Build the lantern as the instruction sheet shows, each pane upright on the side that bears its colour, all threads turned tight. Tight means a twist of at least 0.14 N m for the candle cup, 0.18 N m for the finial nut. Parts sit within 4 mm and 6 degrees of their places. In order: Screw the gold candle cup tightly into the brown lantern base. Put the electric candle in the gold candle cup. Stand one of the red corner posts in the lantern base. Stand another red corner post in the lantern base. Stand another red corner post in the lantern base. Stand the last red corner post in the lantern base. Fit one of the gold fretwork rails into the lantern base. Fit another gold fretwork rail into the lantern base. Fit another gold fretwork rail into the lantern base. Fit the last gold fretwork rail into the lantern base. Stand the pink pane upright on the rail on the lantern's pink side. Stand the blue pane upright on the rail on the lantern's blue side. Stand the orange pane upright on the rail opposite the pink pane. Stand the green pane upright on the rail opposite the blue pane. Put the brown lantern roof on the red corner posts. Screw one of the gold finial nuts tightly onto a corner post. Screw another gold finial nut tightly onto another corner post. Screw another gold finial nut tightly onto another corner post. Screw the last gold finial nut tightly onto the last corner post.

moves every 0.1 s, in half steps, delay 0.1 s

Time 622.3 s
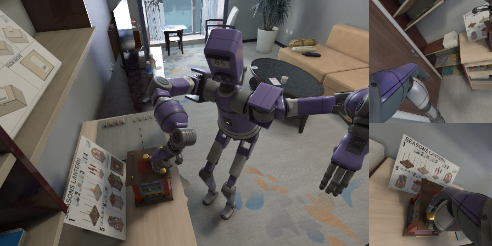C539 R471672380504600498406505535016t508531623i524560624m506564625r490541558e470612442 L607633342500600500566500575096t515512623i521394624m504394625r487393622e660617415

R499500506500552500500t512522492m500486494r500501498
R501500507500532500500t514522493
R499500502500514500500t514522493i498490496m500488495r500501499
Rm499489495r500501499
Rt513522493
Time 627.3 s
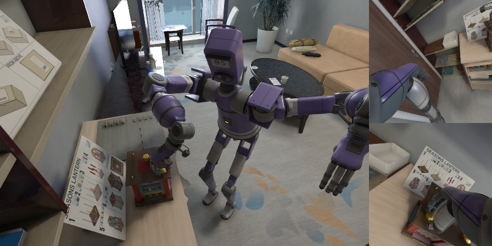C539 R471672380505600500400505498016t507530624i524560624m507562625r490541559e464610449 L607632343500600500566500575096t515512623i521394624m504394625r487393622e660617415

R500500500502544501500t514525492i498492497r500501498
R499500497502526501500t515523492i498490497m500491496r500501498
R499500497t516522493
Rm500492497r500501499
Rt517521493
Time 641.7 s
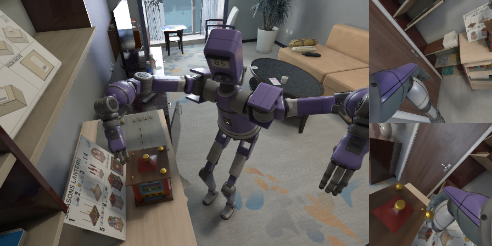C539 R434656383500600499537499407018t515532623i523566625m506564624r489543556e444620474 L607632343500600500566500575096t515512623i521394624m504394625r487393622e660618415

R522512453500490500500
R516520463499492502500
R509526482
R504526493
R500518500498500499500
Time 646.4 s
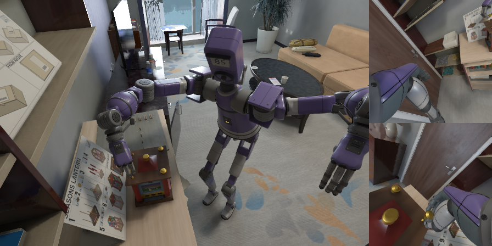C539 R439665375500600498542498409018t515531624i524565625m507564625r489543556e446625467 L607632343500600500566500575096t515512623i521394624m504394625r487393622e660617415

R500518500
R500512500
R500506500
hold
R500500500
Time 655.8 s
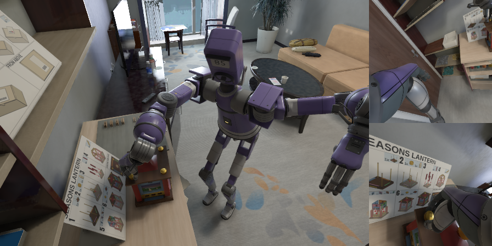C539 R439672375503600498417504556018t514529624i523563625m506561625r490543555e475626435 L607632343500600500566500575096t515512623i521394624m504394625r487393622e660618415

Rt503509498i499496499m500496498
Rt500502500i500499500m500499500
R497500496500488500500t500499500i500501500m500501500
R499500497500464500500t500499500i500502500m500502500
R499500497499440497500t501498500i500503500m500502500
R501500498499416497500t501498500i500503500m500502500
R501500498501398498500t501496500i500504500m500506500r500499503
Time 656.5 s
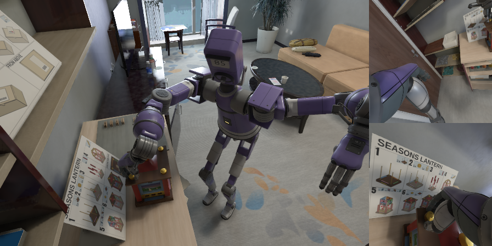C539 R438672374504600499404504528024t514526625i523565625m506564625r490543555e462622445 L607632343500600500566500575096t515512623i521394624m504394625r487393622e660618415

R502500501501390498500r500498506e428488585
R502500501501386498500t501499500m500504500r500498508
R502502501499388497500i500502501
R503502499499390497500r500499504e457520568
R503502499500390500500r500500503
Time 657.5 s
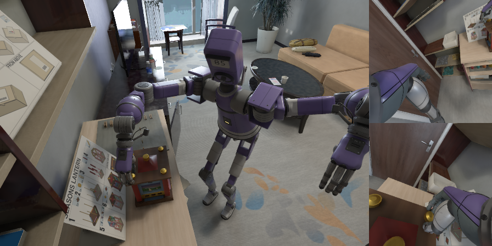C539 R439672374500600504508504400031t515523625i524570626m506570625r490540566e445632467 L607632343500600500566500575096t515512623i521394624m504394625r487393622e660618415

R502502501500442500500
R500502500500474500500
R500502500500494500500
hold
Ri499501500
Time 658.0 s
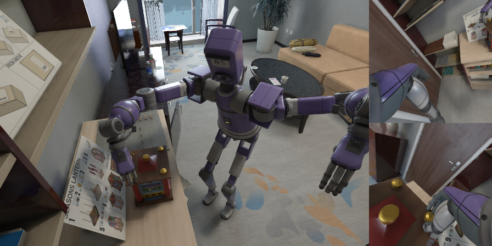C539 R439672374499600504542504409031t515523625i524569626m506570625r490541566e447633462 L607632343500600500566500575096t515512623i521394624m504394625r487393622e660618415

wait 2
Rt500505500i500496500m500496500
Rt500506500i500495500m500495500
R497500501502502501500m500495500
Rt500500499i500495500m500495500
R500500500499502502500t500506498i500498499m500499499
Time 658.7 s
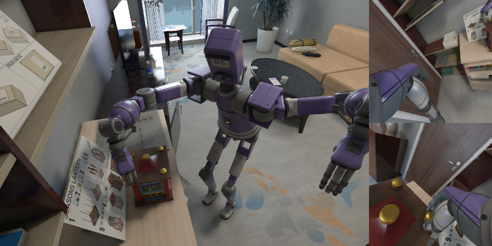C539 R439672374499600505541505409023t515527625i523565625m506565625r490541566e447633462 L607632343500600500566500575096t515512623i521394624m504394625r487393622e660618415

R501500498499506502500t501513496i500495498m500496498r500500497
R500500500500532500500t502522493i499492497m500493496
R501500498500562500500t502522493i499491497m500492497r500500497
R501500498500584500500t503522493i498491497r500500497e485466539
R499500497500594500500
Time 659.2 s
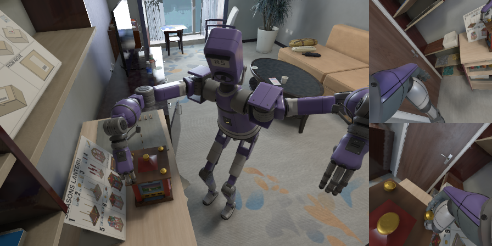C539 R439672374499600505511505401018t513530623i524563625m506562624r490541563e444630469 L607632343500600500566500575096t515512623i521394624m504394625r487393622e660618415

R499500497500602500500t505521493r500500497
R499500497498606499500t506521493r500500497
R499500497500608500500
R499500497500610500500r500501497e533474443
R499500497501612503500
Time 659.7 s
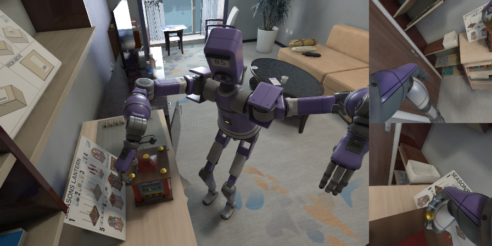C539 R439672374504600503427505431018t513530624i523563624m506562624r490541559e448622464 L607632343500600499566500575096t515512623i521394624m504394625r487393622e660618415

R498500499501614503500e555488418
R498500499502614501500r500501499
R498498499500610500500
R498498499502600501500
R498500499502580501500
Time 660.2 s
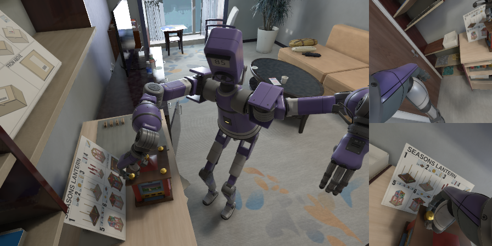C539 R439672374505600498403505524018t513529624i523563624m506562624r490542556e465623443 L607632343500600500566500575096t515512623i521394624m504394625r487393622e660618415

R498500499500558500500
R500498500500532500500t508522493r500501499
hold
R498500499
hold
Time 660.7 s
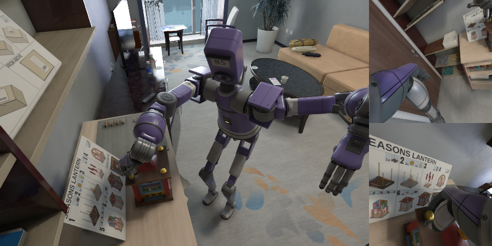C539 R439672374504600497417504556018t514530624i523564625m506562624r490543555e474626435 L607632343500600500566500575096t515512623i521394624m504394625r487393622e660618415

hold
Rt504513497i499494499m500495498
R496500498501496498500t501502500i500499500m500499500
R496500498501472498500t500499500i500501500m500501500e465482529
R498500499500444500500t500499500i500502500m500502500
R498500499501418498500t501499500i500502500m500502500
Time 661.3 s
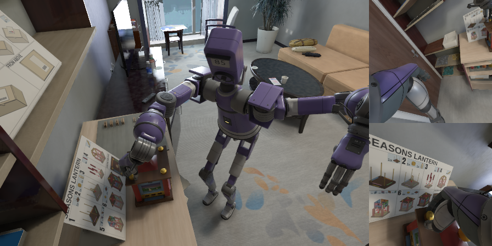C539 R439672374503600498410504544022t513527624i523564625m506564625r490543555e467623440 L607633343500600500566500575096t515512623i521394624m504394625r487393622e660618415

R500500500499400497500t500499500i500503500m500502500
R500500500499390497500t500498499m500503500e427482588
R502500501501386498500
R502500501501388498500
R502502501501386498500t500499500m500501500r500499503e452520572
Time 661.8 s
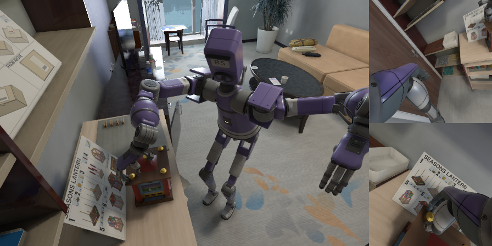C539 R439672374504600502410505456028t514525624i523567625m506567625r490543555e450621461 L607632343500600500566501575096t515512623i521394624m504394625r487393622e660618415

R501500498498388499500i500501500m500501500r500498505
R501500498498390499500
R500502500498394499500i501502500m500501500r500499505
R500500500499396497500r500499504
R500500500501404498500t501500501i500501501r500499504e509530478
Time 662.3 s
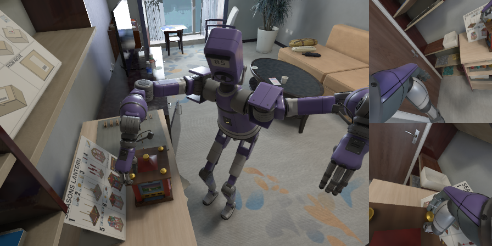C539 R439672374500600505487505401030t514524624i523569625m506569625r490541561e444630469 L607632343500600500566500575096t515512623i521394624m504394625r487393622e660618415

R500500500500412500500
R500500500497436501500r500500502
R502502501498466499500m500501501
Rr500500501
hold
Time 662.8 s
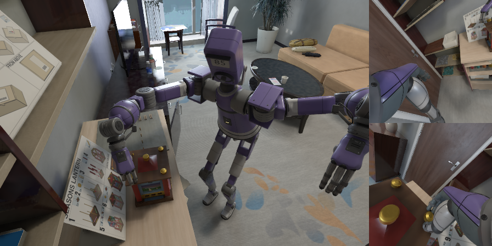C539 R439672374499600504542504409031t515524625i523569626m506570625r490540565e447633463 L607632343500600500566500575096t515512623i521394624m504394625r487393622e660618415

Ri501501500
Rt500506500i501494500m500494500r500500501
hold
R498502499502502501500t500506500i500494500m500494500
Rt500503499i499498499m500499499
R501502498500502500500t501510497i499496498m500497498r500500498
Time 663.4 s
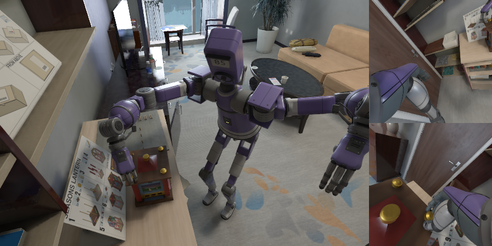C539 R439672374499600504541504409022t515527625i524564626m506564626r490540566e447633462 L607632343500600500566500575096t515512623i521394624m504394625r487393622e660618415

Rt501517495i499494498m500494497r500500497
R500500500500518500500t502522493i499492498m500492497
R499500497500548500500t502522493i499491498m500492497r500500497
R499500497499576502500t503523492i498491497m499490496r500500497e481474542
R498500499499590502500
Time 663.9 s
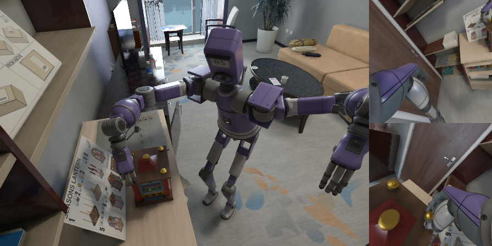C539 R439672374500600505519505402018t514529624i524562625m506563624r490540563e444631468 L607632343500600500566500575096t515512623i521394624m504394625r487393622e660618415

R498500499500598500500t503522493m499492497r500500497
R496500498501602498500t503521493m500492497e511458492
R496500498500606500500
R498500499500608500500t503520493r500501497
R498500499500612500500e541474440
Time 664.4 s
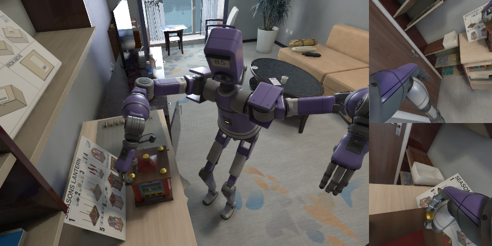C539 R439672374503600504434505425018t514530624i524562625m506563624r490540559e448621465 L607632343500600500566500575096t515512623i521394624m504394625r487393622e660618415

R497500501500612500500
R497500501502614501500t503520494i499493498m500493498r500501499
R497500501502612501500
R497500501502608501500e581518411
R499498502500590500500t503519494m500494497r500501499
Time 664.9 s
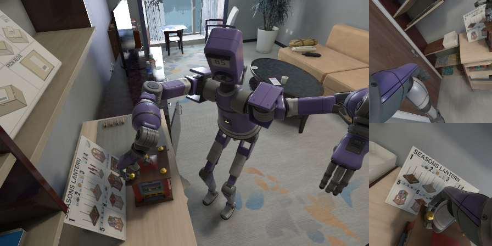C539 R439672374504600499401504515018t514529624i524562625m506562625r490542556e463621444 L607632343500600500566500575096t515512623i521394624m504394625r487393622e660618415

R500498500500572500500i499494498
R499500502501546498500t504518495m500494498
Rt504517495i499495499
hold
hold
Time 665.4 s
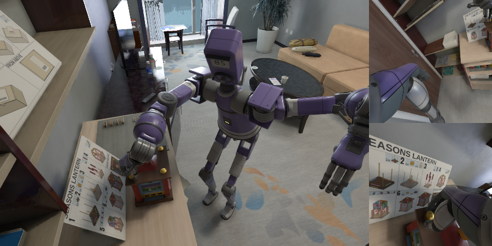C539 R439672374503600498417504556018t514529624i524562625m505563625r490543555e475626435 L607632342500600500566500575096t515512623i521394624m504394625r487393622e660618415

Rt502510498i499496499m500496499
R499500502501494498500t500502500i500499500m500499500
R497500501501472498500t500499500i500501500m500501500
R498500499499444497500t500499500i500502500m500502500
R500500500499418497500t500499500i500503500m500503500
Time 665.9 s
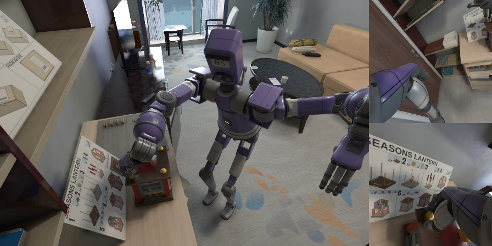C539 R438672374503600499411504545021t514527625i524562625m505564625r490543555e468623440 L607632342500600500566500575096t515512623i521394624m504394625r487393622e660618415

R500500500499398497500t499499500i500503500m500503500
R502500501499390497500t500497499i500505500m500504500r500499503
R502502501499390497500m501503500r500499505
R503502499498388499500i500504500m501503500r500499506
R503502499500388500500t501500500r500499505e456516570
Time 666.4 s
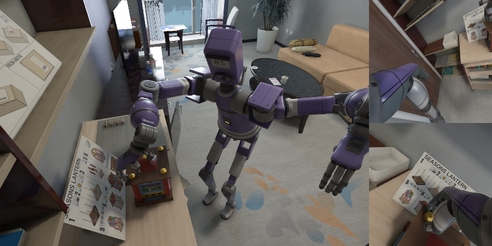C539 R439672374504600502411505455030t514523624i524568625m506569625r490542559e449622462 L607632343500600500566500575096t515512623i521394624m504394625r487393622e660618415

R501502498501390498500r500499505
R501502498499390497500i500501500r500499504
R501502498499394497500r500499503
R500500500498396499500
R503500499498404499500
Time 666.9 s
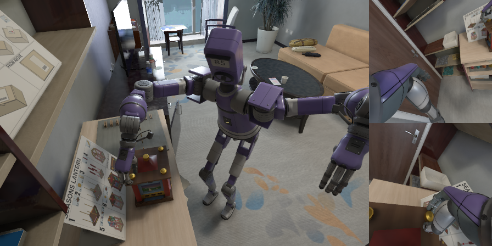C539 R439672374500600505487505401031t515524624i524570625m506570625r490540565e444630469 L607632343500600500566500575096t515512623i521394624m504394625r487393622e660618415

R503502499498414499500e516520459
R501502498500436500500
R500500500500466500500
hold
hold
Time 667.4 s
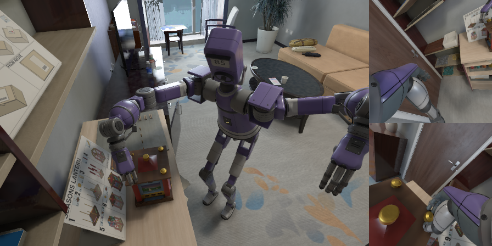C539 R439672374499600504542504409031t515524624i524570625m506570625r490540566e447633462 L607632342500600500566500575096t515512623i521394624m504394625r487393622e660618415

hold
Rt500505500i500496500m500495500
hold
R500500500500502500500i500496500m500495500
Rt500499500i500496500m500495500
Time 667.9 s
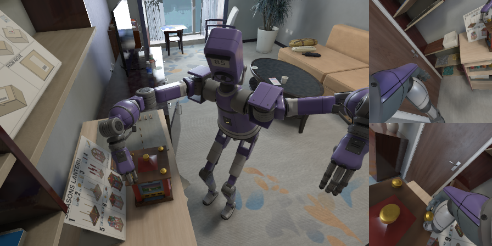C539 R439672374499600504541504409024t515527624i524566625m506565625r490540566e447633463 L607632343500600500566500575096t515512623i521394624m504394625r487393622e660618415

R500500500500502500500i500496500
R500500500500506500500t500505499i500499500m500498499
R498502499500532500500t501514497i499497499m500495498r500500498
R498500499500562500500t502522494i499493498m499491496r500500497
R500500500500584500500t503523493i499492497m499490496e484470541
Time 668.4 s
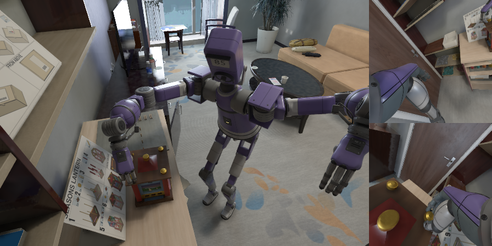C539 R439672374499600505519505402019t514529624i524563625m506563625r490540564e445632467 L607632343500600500566500575096t515512623i521394624m504394625r487393622e660618415

R500500500500596500500t503523493i498490497m499489496r500500497
R498500499500602500500i498490497r500500497
R499500497500606500500t503520493
R499500497500608500500t503519494m500491496r500500497e524466465
R498500499500610500500t503518494i498492497
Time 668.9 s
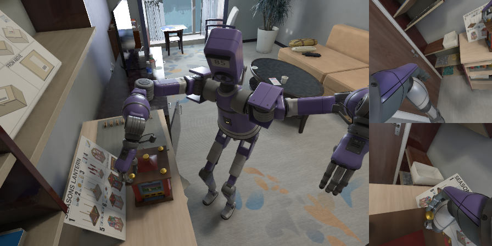C539 R439672374503600504435505424017t514529624i524562625m505561625r490540560e446623467 L607632343500600500566500575096t515512623i521394624m504394625r487393622e660618415

R498500499500614500500t503517495i499493498m501493497r500501497
R498500499500614500500e554490420
R497500501500614500500t503517495r500501498
R497500501500610500500i498494498r500501499
R500500500502600501500t504516495m500494497r500501499
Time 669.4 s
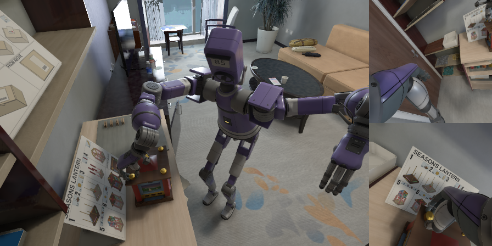C539 R439672374504600499401505515018t513528624i524562625m506561625r490541557e461622447 L607632343500600500566500575096t515512623i521394624m504394625r487393622e660618415

R500500500503582499500i498495499m500494498r500501499
R500500500501560498500t506516496r500501499
R500500500500532500500t506517495i499494498
R500500500
Rt506516496
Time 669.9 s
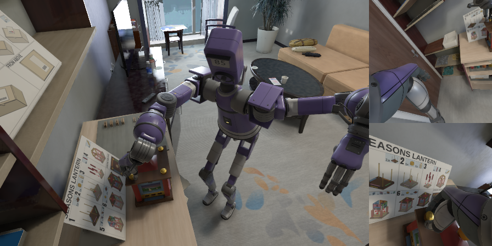C539 R439672374503600498417504556019t513529624i523562625m506562625r490543556e474626435 L607632343500600500566500575096t515512623i521394624m504394625r487393622e660618415

hold
Rt504509498i499497499m500496498
Rt500502500i500499500m500499500
R498500499499490497500t500499500i500501500m500501500
R498500499499462497500t500499500i500502500m500502500e449478539
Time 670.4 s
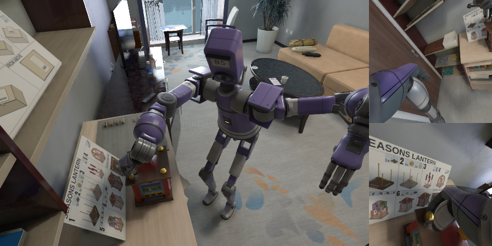C539 R439672374503600498416504554021t512527625i524563625m506563626r490543555e473626436 L607632343500600500566500575096t515512623i521394624m504394625r487393622e660618415

R500502500501436498500t500499500i500502500m500502500
R501502503501412498500t500498499i500503500m500502499
R500500500502398496500t501497499i500504500m500507500r500499503e424478585
R500500500502388496500t502497499i500504500r500498506
R503500499499388497500t502498500m500503500r500498508
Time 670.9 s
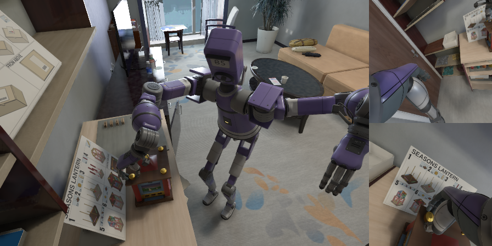C539 R438672374504600502402504479030t514523624i524568625m506570625r490542558e455620455 L607632343500600499566501575096t515512623i521394624m504394625r487393622e660618415

R503502499499386497500t501500500e445512578
R503500499499388497500i500501500r500499504
R503500499499392497500r500500503
R501500498499394497500r500500502
R501500498498396499500e489534513
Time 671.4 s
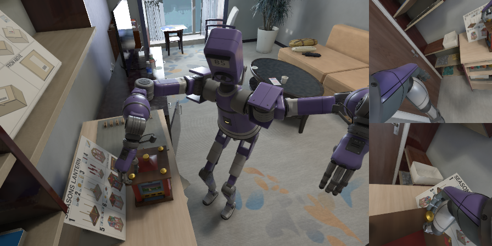C539 R439672374502600505466505406031t515523624i524569625m506570625r490540566e444626470 L607632343500600500566500575096t515512623i521394624m504394625r487393622e660618415

R500500500498398499500
R500500500498408499500
R501502498498418499500
R501502498500446500500
R502500501500478500500
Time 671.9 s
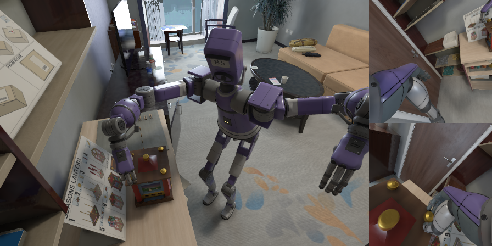C539 R439672374499600504540504408031t515523624i524569625m506569625r490540566e447633463 L607632343500600500566500575096t515512623i521394624m504394625r487393622e660618415

hold
R499500502
Rm500499500
Rt500504500i500496500m500495500
hold
Rm500495500
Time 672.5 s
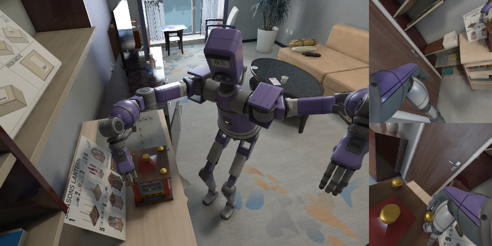C539 R439672374499600504541504409027t515525624i524568625m506567625r490540566e447633463 L607632343500600500566500575096t515512623i521394624m504394625r487393622e660618415

R500500500500502500500t500503500i500496500m500496500
hold
R498500499500504500500t500501500i500501500m500499500
R498500499500526500500t501509498i499498499m500496498r500500499
R498500499502556501500t502518495i499494498m499492496r500500497e485480539
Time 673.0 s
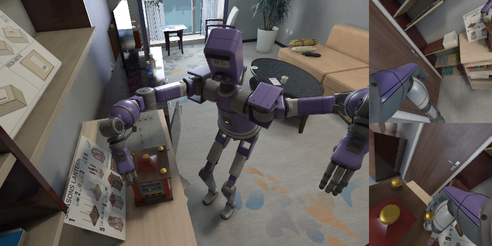C539 R439672374499600504538504408022t515527624i524564625m506564626r490540566e446633464 L607632343500600500566500575096t515512623i521394624m504394625r487393622e660618415

R499500502500580500500t502522493i499491497m499490495
R500500500500594500500t503520494m500491497r500500497
R501500498500600500500t504520494i498489497m500491497r500500497
R501500498500604500500e513458488
R501500498500608500500r500500497
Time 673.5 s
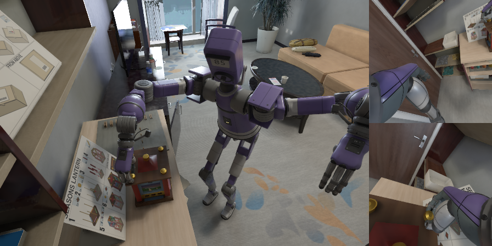C539 R439672374502600505463505407017t513530624i523563625m506561624r490540561e445624469 L607632343500600500566500575096t515512623i521394624m504394625r487393622e660618415

R500500500500612500500t505520493i499490497m500492497r500501497
R500500500500612500500e544478430
R500500500502612501500t506519494i499491497m500493497r500501497
R501500498502614501500t506518494
R499500497502614501500i498492498m499494498r500501498e576510406
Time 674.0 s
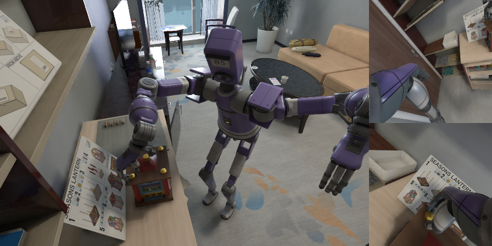C539 R439672375505600501402505480017t513529624i524562625m506560624r490542557e456620453 L607632343500600500566500575096t515512623i521394624m504394625r487393622e660618415

R501500498502604501500t506518495i498493498
R501498498502586501500m500495498r500501499
R500498500500564500500
R500500500500538500500t507517495
Rm500495498
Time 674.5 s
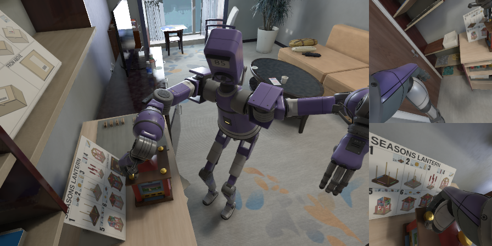C539 R439672375504600497416505554018t513529624i523563625m506561625r490543555e473625436 L607632343500600500566500575096t515512623i521394624m504394625r487393622e660618415

Rt507516495
hold
Rt505511497i500495499m500496499
Rt501503500i500499500m500499500
R498500499501494498500t500499500i500501500m500501500
R497500496501468498500t500499500i499501500m500502500
